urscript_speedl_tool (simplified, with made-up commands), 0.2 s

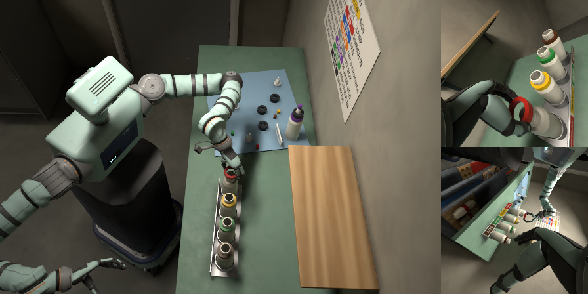R -306 1059 239, 76 53 -37, 44 0 90, 81, tips 13 -10 103, 18 89 104, 3 90 105. L 43 1107 631, 0 100 0, -77 0 64, 45, tips 13 -11 104, 20 -68 105, 5 -68 105. Base. Camera 1306, 0 83 55, 100 0 0

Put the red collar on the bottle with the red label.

right: speedl(in_tool([0.000, 0.000, 0.000, 0.00, 0.00, 0.00]), a=5)
right: rq_move(0)
right: set_thumb([0.000, 0.000, 0.000])
right: set_index([0.000, 0.000, 0.000])
right: set_middle([0.000, 0.000, 0.000])
left: speedl(in_tool([0.006, 0.012, 0.008, 0.00, 0.00, 0.00]), a=5)
left: rq_move(161)
left: set_thumb([0.000, 0.000, 0.000])
left: set_index([0.000, 0.000, 0.000])
left: set_middle([0.000, 0.000, 0.000])
set_base([0.000, 0.000, 0.00])
